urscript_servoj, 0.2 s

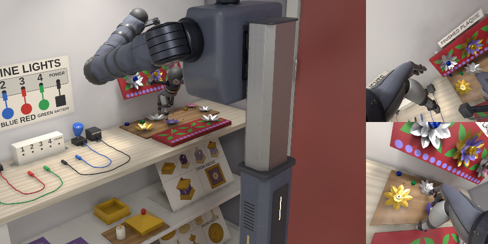R joints 34 31 -54 99 11 -81 77, 559 -161 74, 3 9 -100, 92 -40 0, 58, tips 15 -3 125, 15 97 125, 6 44 74, -10 40 66, -21 39 59. L joints 68 8 -58 92 31 -101 59, 591 -17 314, 0 0 -100, -100 0 0, 96, tips 15 12 123, 21 -106 124, 4 -106 125, -13 -107 122, -28 -104 102. Torso joints 787. Base. Camera -789 971 683, 69 -64 -35, -69 -73 -2
servoj([0.5934, 0.5395, -0.9477, 1.7299, 0.1848, -1.4099, 1.3480]) # right
rq_move(100) # right
set_thumb([0.015, -0.003, 0.125]) # right
set_index([0.015, 0.097, 0.125]) # right
set_middle([0.006, 0.044, 0.074]) # right
set_ring([-0.010, 0.040, 0.066]) # right
set_little([-0.021, 0.039, 0.059]) # right
servoj([1.1831, 0.1440, -1.0040, 1.6025, 0.5324, -1.7702, 1.0269]) # left
rq_move(0) # left
set_thumb([0.015, 0.012, 0.123]) # left
set_index([0.021, -0.106, 0.124]) # left
set_middle([0.004, -0.106, 0.125]) # left
set_ring([-0.013, -0.107, 0.122]) # left
set_little([-0.028, -0.104, 0.102]) # left
set_torso([0.787])
set_base([0.000, 0.000, 0.0000])

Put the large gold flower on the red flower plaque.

servoj([0.6468, 0.4198, -0.9686, 1.6112, 0.1581, -1.3950, 1.3585]) # right
rq_move(101) # right
set_thumb([0.015, -0.002, 0.124]) # right
set_middle([0.006, 0.044, 0.073]) # right
set_little([-0.021, 0.040, 0.059]) # right
set_base([0.000, 0.000, -0.0005])
